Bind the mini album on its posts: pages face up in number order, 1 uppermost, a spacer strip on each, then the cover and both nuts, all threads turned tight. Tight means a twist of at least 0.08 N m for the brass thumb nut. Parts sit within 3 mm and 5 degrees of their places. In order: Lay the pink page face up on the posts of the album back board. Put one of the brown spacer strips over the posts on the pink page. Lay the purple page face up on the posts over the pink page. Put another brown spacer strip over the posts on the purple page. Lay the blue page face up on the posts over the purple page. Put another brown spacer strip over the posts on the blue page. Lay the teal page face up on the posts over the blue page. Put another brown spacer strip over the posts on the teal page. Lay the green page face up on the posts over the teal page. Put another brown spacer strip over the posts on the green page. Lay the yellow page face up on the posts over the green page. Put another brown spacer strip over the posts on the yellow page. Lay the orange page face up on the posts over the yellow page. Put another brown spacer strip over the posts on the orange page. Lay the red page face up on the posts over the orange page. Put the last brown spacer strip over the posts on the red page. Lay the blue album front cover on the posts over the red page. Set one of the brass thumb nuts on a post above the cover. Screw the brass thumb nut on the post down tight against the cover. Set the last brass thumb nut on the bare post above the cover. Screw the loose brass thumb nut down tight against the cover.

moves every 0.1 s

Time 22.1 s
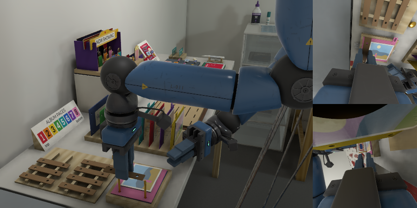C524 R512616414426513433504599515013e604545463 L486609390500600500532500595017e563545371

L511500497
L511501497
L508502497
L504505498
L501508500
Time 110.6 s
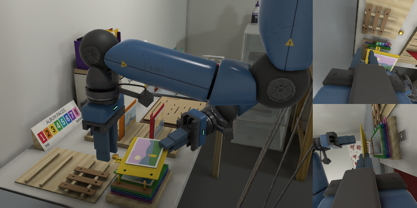C524 R506604409425512435503599515005e610546464 L476598391500600500532500595025e554546373

R488502492 L482520526
R492504496 L476525534
R496507498 L474528537
R499510500500500499500 L476529536
R500510500 L483528527
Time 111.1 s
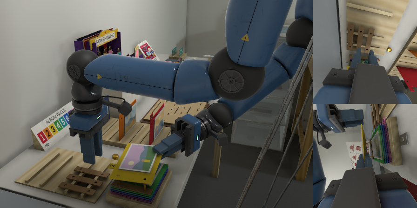C524 R503606407425511435503599513005e603545462 L463612410500600499532501595025e538545379

R500511500 L490527515501500500500
R500513500 L495524506
R501516499 L498519501
R500514499 L499515500
R500511499 L499513500
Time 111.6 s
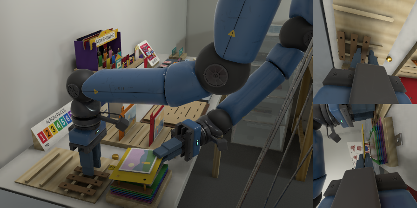C524 R503609407425508435501599510007e598545460 L462624412500600500532500595025e532543382

L499508499
hold
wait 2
L500500500
hold
L499501500
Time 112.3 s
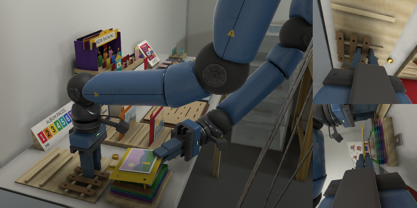C524 R503609407425508434501599510007e598545460 L462625412500600500532500595025e532543382

L498501500
hold
hold
hold
R500503499
R500496499
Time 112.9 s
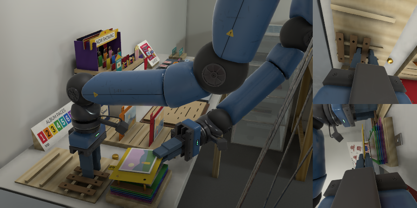C524 R503609407425508434502599511007e599545461 L461625412500600500532500595025e532543382

R500491499
R501489499
R502491499502501500500
R503495498502503501500
R503497496501503502500
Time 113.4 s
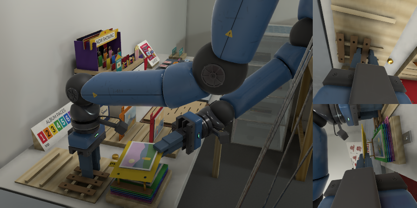C524 R503604407424512436503599515005e607546463 L461625412500600500532500595025e532543382

R503498497500503502500
R502500498
hold
hold
hold
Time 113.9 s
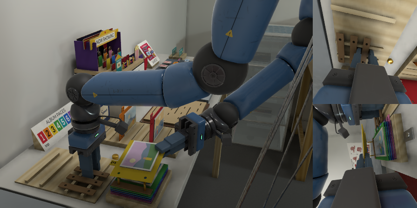C524 R504604406422511439502599515005e607546463 L461625412500600500532500595025e532543382

R500501501501500503500
R500502501502500505500
R499503500
R499503500
R500504500
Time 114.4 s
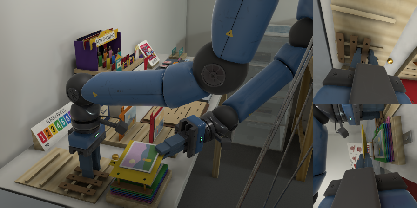C524 R504605406421509439498598517005e605546462 L461625412500600500532500595025e532543382

R501505500
R501507500
R500508500
R500508500
R500509500
